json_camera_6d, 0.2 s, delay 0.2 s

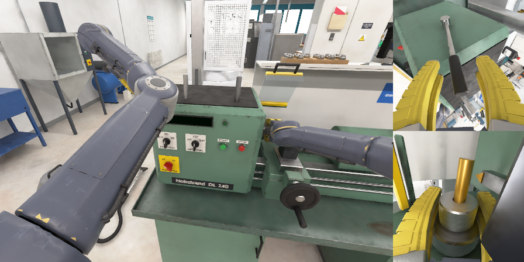R 356 -6 861, 15 -7 99, -7 99 8, 60. L -221 -188 761, 45 48 75, 14 -87 48, 62. Camera 719, 0 -87 -49
{"right": {"position": [0.356, -0.006, 0.861], "rotation": [0.987, 0.078, -0.144, -0.067, 0.995, 0.079], "gripper": 0.060}, "left": {"position": [-0.221, -0.188, 0.761], "rotation": [-0.882, 0.110, 0.458, 0.139, -0.868, 0.477], "gripper": 0.062}}

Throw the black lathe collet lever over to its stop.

{"right": {"position": [0.356, -0.005, 0.860], "rotation": [0.987, 0.078, -0.140, -0.065, 0.993, 0.095], "gripper": 0.078}, "left": {"position": [-0.222, -0.188, 0.760], "rotation": [-0.882, 0.110, 0.458, 0.139, -0.868, 0.476], "gripper": 0.060}}
